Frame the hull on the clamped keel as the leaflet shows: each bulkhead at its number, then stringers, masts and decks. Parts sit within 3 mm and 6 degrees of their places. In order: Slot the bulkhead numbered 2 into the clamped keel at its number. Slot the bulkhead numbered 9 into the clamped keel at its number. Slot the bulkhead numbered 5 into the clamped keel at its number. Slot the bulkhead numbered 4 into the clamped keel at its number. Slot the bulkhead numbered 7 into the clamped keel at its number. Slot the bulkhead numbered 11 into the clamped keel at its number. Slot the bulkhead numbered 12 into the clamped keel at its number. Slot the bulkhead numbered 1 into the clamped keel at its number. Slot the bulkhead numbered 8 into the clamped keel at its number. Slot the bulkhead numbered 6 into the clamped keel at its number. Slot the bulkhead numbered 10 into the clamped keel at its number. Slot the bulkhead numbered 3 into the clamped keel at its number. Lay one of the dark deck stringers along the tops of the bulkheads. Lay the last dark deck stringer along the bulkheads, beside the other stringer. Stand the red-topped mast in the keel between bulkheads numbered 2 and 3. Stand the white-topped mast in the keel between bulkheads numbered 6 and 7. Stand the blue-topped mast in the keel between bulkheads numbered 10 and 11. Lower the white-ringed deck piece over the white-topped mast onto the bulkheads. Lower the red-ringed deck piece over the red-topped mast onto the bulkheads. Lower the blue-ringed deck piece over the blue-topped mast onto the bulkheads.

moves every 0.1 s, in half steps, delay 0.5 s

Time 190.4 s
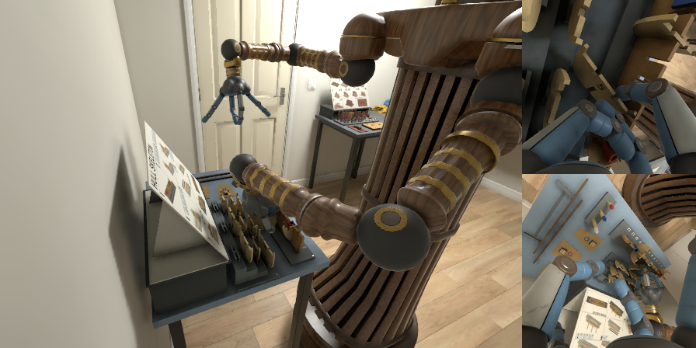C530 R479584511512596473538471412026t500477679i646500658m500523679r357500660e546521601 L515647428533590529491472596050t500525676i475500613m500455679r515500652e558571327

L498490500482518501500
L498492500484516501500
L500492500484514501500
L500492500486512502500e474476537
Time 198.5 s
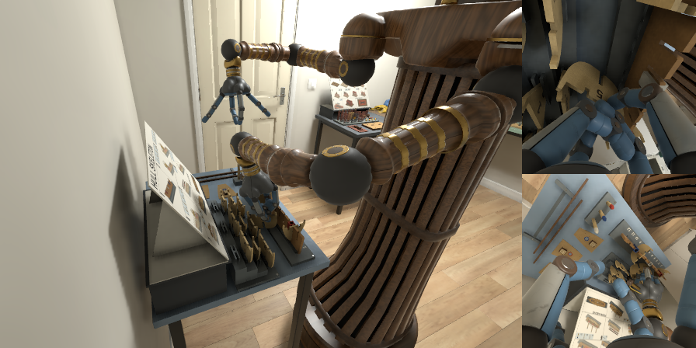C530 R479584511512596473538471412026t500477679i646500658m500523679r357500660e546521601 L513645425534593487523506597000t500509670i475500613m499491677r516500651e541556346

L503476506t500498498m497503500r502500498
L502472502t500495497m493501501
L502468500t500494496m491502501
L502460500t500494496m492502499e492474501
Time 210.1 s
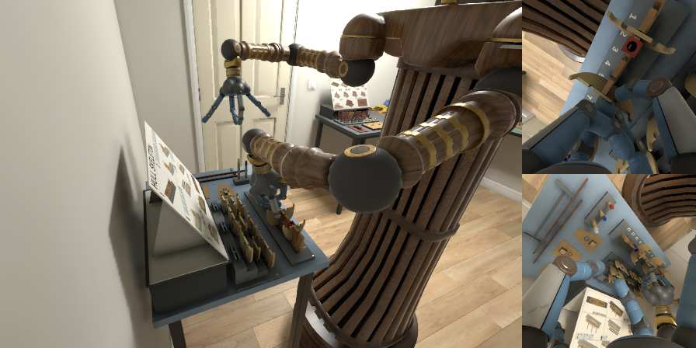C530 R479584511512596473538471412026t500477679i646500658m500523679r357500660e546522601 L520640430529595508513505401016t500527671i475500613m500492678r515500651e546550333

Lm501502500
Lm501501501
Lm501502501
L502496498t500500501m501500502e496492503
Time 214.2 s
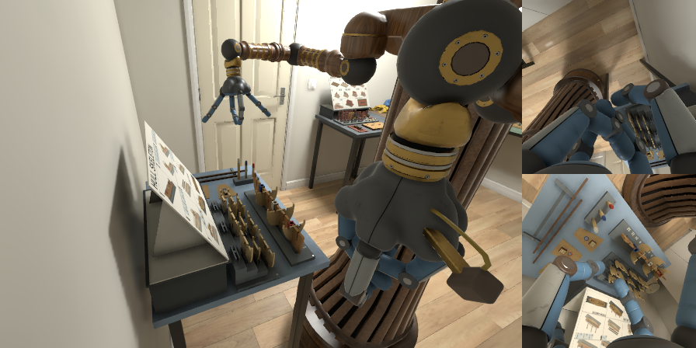C530 R479584510512596473538471412026t500477679i646500658m500523679r357500660e546522601 L542574301500600501428501431006t500518669i475500613m499493677r515500651e642520277

Lt500500498
L502500502
Lt500498498
L502500502t500498498
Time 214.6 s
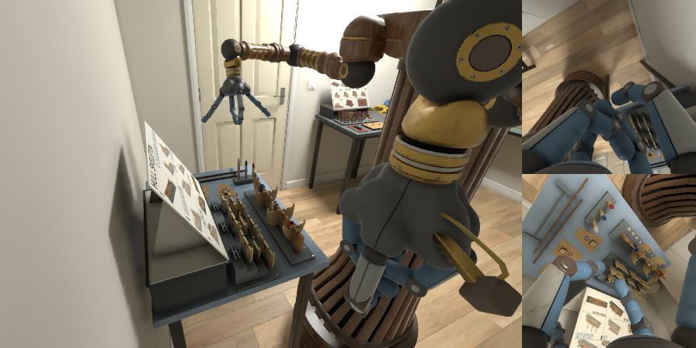C530 R479584511511596473538471412026t500477679i646500658m500523679r357500660e546522601 L542573300501600500427500431006t500518669i475500613m499493677r515500651e642519277

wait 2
R504494487500506500500t500502500m500496499r497500497
R507492468502512502500t500505500m500494499
R510504441507522503500m500495500 L502500500
R514522418509530503500t500505500m500496500e453480476
R516532406509534503500t500503499i499500501m500495498r497500497e437478462
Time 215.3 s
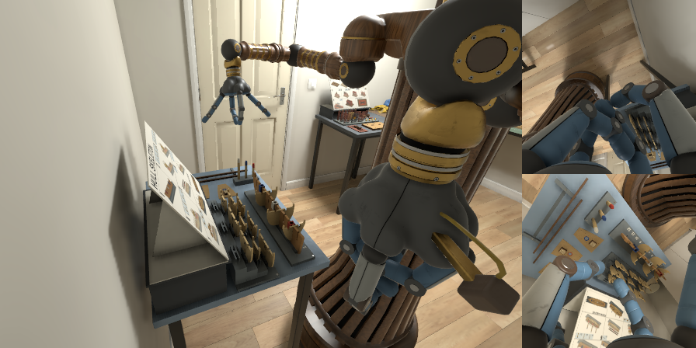C530 R479584511512596473538471412026t500477679i646500658m500523679r357500660e546522601 L542574300501600500427500431004t500516665i475500613m499493677r515500651e642519277

R516532402507536503500t500501500i499500500m500499500e429478453 Lt500501501
R516532402507536503500t500503498i499500501m500494497r497500497
R516532404507536503500t500508496i496500504m500489494r500500499 Lt500501501
R514532404507536503500t500501500i501500499m500499500r495500496 Lt500500501
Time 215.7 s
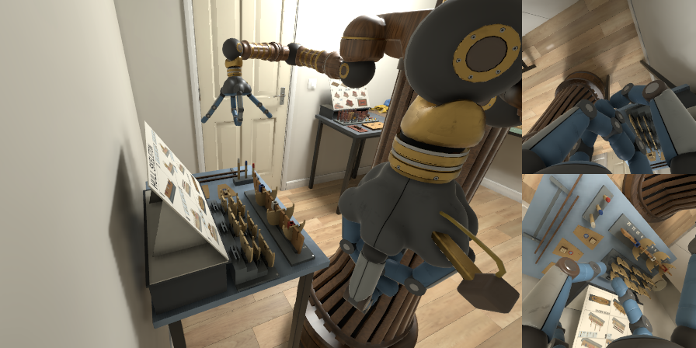C530 R480585501507597475527474407016t500482679i646500657m500518679r358500661e540519598 L542574301501600500427500431004t500516665i475500613m499493677r515500651e642519277

R516532404509536503500t500502499i498500502m500497498r497500497e408488412 Lt500500502
R516532402509536505500t500495503i503500497m500508504r491500492e408486400 Lt500501502
R516532402509536505500i502500498r495500496e410498392 Lt500501502
R516532404507536503500e417512384 Lt500501502
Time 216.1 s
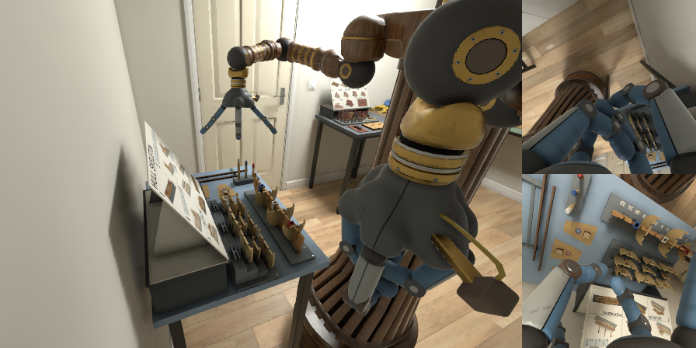C530 R482592480500598481501481402009t500485678i645500658m500513677r359500662e523515586 L542574300501600500427500431004t500517666i475500613m499493677r515500651e642519277

R514532404507536503500i503500497r498500498e424512377 Lt500501502
R514534404509536503500e431516368
R514534404509536503500e441518366 Lt500500498
R514532404509536503500e451524366 Lt500501499
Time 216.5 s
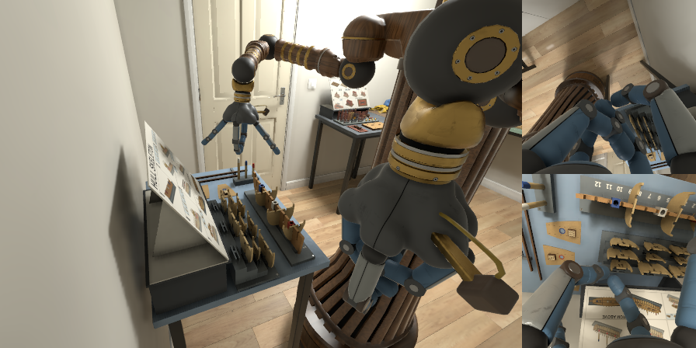C530 R485600459494599489474488404006t500486677i645500659m500512676r358500661e503513565 L542574300501600500427500431005t500517668i475500613m499493677r515500651e642519277

R514532404507536503500e463524364 Lt500500499
R516534404507534505500 Lt500499498
R514534404509534505500i504500496
R514532404509536503500
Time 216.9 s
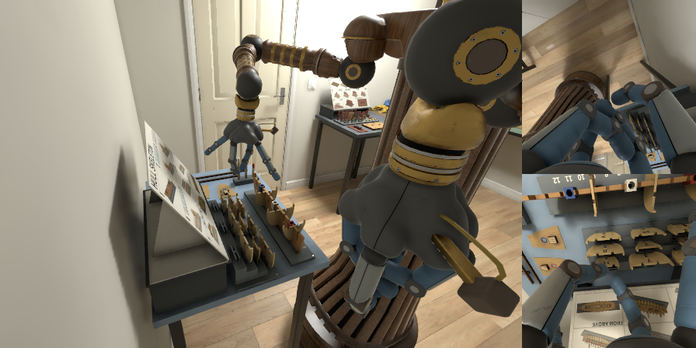C530 R487608437490600498448493415012t500484679i643500660m500516678r354500658e488516537 L542574300501600500427500431006t500518670i475500613m499493677r515500651e642519277

R512532407507536503500e500534372 Lt500499498
R513532411507534503500i503500497e509526375 Lt500499498
R513532419507530503500
R509534446503520504500
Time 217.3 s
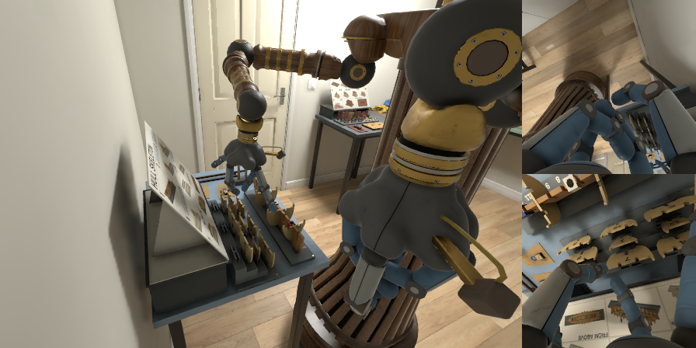C530 R490616416489599508427497432012t500484679i643500660m500516678r354500658e481522507 L542574300501600500427500431006t500518668i475500613m499493677r515500651e642519277

R502532477500510502500i503500497
R500520498
hold
Ri503500497 Lt500500501
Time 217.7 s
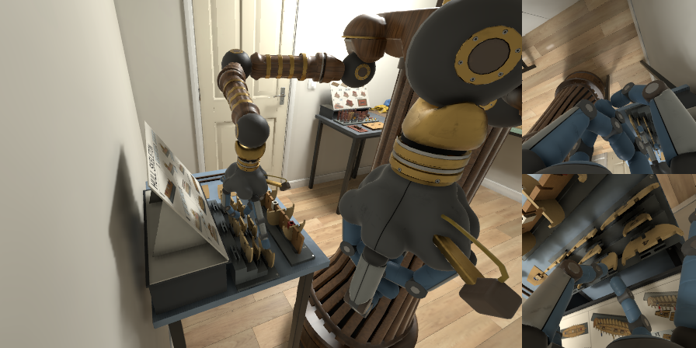C530 R492623395491598518411501454012t500484679i643500661m500516678r354500658e482529480 L542574300501600500427500431004t500516665i475500613m499493677r515500651e642519277

R502498502
Ri503500497
Ri503500497 Lt500500501
R501498504i503500497 Lt500501501
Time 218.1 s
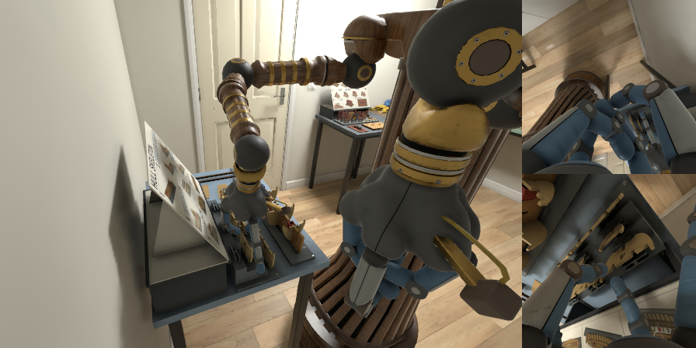C530 R493629390492598520408501461012t500484679i641500662m500516678r354500658e483532476 L542574300501600500427500431004t500516665i475500613m499493677r515500651e642519277

R499498506i507500494 Lt500501502
hold
Ri507500494 Lt500501502
Lt500501502
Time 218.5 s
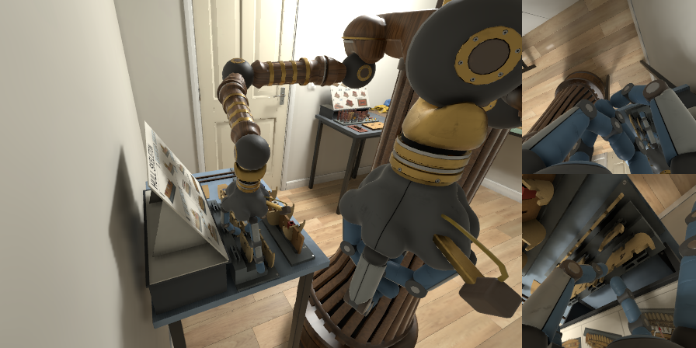C530 R493629390492598520408500461012t500484679i640500663m500516678r354500658e483532476 L542574300501600500427500431004t500516666i475500613m499493677r515500651e642519277

Lt500501502
R501504504
R503514504 Lt500499498
R502522502 Lt500500499
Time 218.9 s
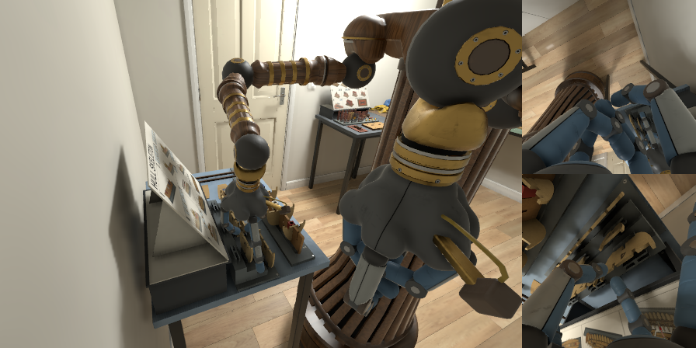C530 R492629390492598520408500460012t500484679i644500659m500516678r354500658e483532476 L542574300501600500427500431005t500517668i475500613m499493677r515500651e642519277

R502522502 Lt500501499
R502514502e503506491 Lt500500498
R500504502
Lt500498498
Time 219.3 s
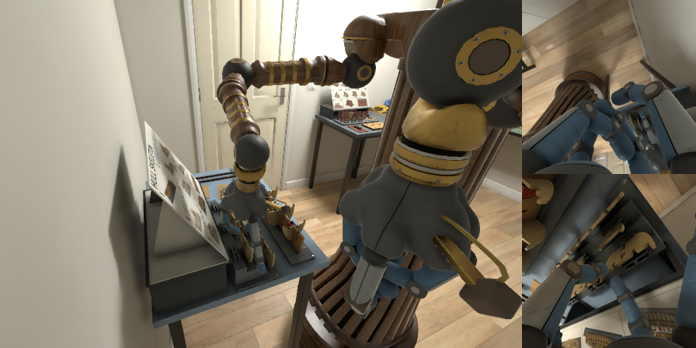C530 R492630390492598520408500460012t500484679i646500658m500516678r354500658e483533476 L542574300501600500427500431006t500518670i475500613m499493677r515500651e642519277

R501500504 Lt500498498
hold
hold
Rt500503500m500498500
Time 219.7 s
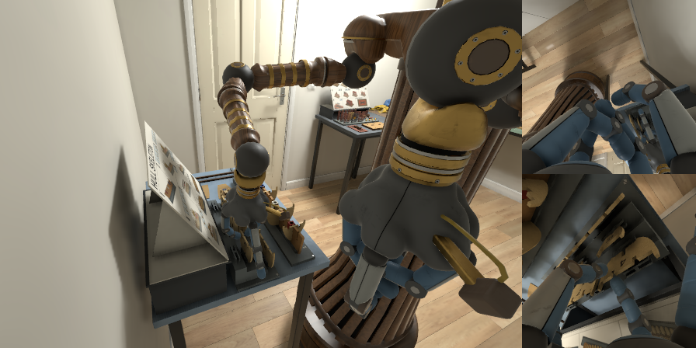C530 R493634390492598520408500460012t500484679i646500658m500516678r354500658e484535475 L542574300501600500427500431006t500518668i475500613m499493677r515500651e642519277

Rt500505500m500496500
Rt500505500
Rt500505500m500496500
Rt500505500m500495500 Lt500501501
Rt500505500
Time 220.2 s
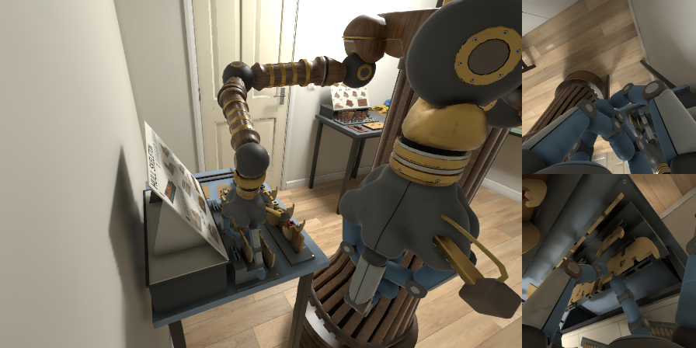C530 R493634390492598520408500460012t500484679i646500658m500516678r354500658e484535475 L542574300501600500427500431004t500516665i475500613m499493677r515500651e642519277

Rt500505496i499500501m500492495r502500501
Rt500510493i495500504m500484489r507500506 Lt500500501
R500496502t500514489i491500507m500477483r508500506 Lt500500501
R500478502498498500500i492500507m500479486r508500506 Lt500501502
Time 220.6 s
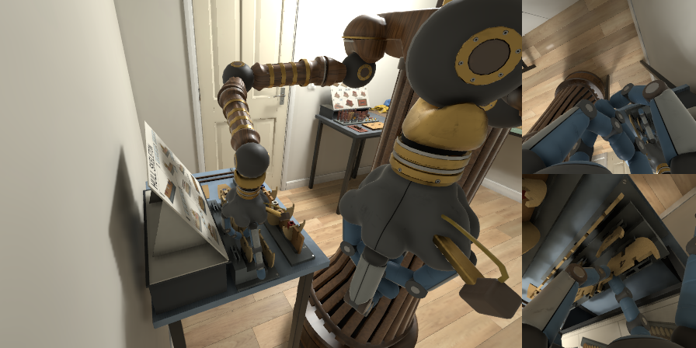C530 R493634390492598520408500460002t500490679i646500658m500512679r354500658e484535475 L542574300501600500427500431004t500516665i475500613m499493677r515500651e642519277

R503460504498492500500t500514491i492500506r508500506
R503456504500482500500i492500506r508500505 Lt500501502
R502462502500472500500i492500506r508500505 Lt500501502
R503468504500466500500i492500505r508500505e498472502 Lt500501502
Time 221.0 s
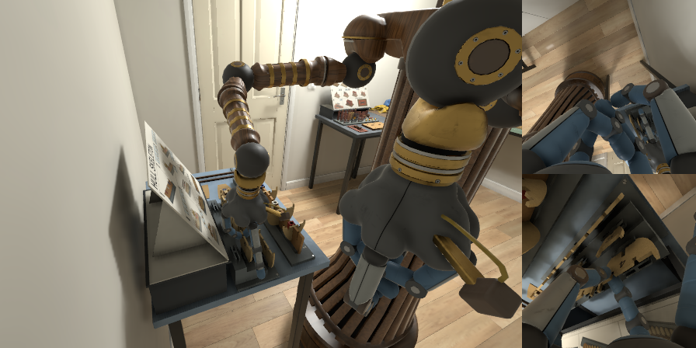C530 R492634390492598520408500460000t500492678i641500662m500510678r359500662e484535475 L542574300501600500427500431004t500517667i475500613m499493677r515500651e642519277

R503474506500464500500r508500505
R506478509500464500500i497500502r508500505 Lt500500498
R513482514500464500500i496500502r509500504 Lt500501499
R518486519500464500500i495500502r508500504 Lt500500499
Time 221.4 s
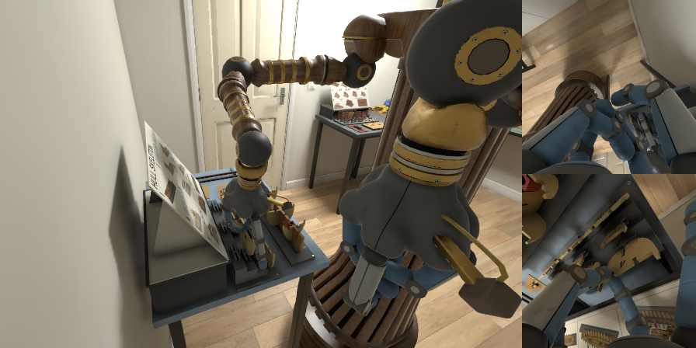C530 R492625390489598518414500449000t500492678i632500669m500510678r369500669e483530477 L542574300501600500427500431006t500518669i475500613m499493677r515500651e642519277

R520488523500464500500i498500501r506500503e497484519 Lt500499498
R523490527500464500500i496500502e497482521
R527494530500464500500i495500502e496486527
R532498535502464498500i496500502 Lt500498498
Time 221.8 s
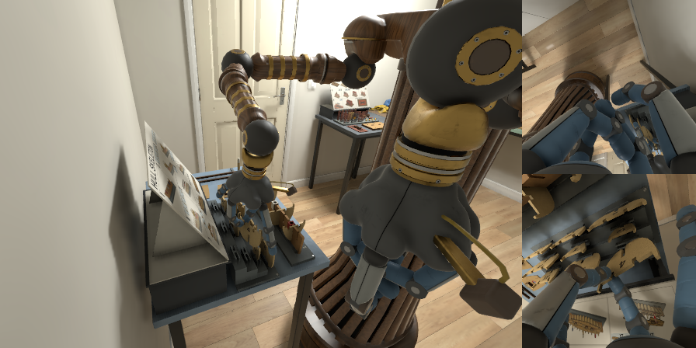C530 R494621391484598514432500427000t500492678i627500672m500510678r379500674e482525480 L542574300501600500427501431006t500518669i475500613m499493677r515500651e642519277

R531496537502464498500i497500501
R533498537500464500500i497500501
R535500539500464500500e497490531 Lt500500499
R535498539500464498500e499488531
